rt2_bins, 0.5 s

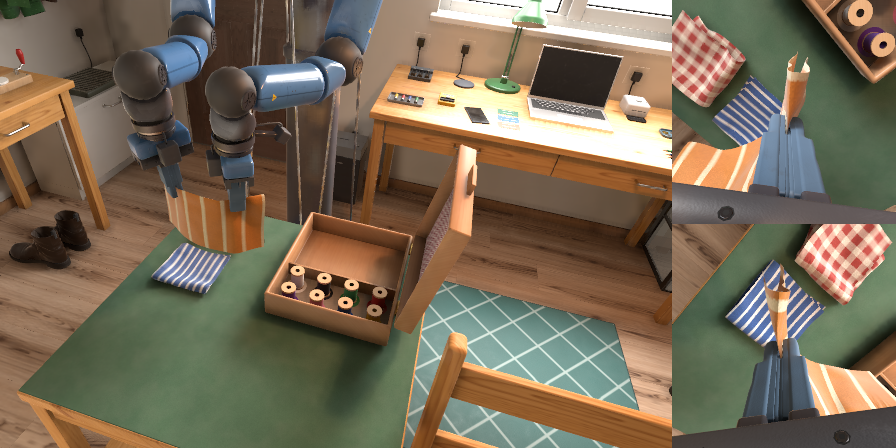R 525 -80 978, -7 6 -100, -82 57 9, 2. L 524 50 978, -7 -6 -100, 81 58 -9, 2. Base. Camera 1122 377 1465, -77 -17 -62, -28 96 8

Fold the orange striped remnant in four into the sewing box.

0 110 137 128 138 142 75 247 110 129 128 118 141 179 247 128 128 128
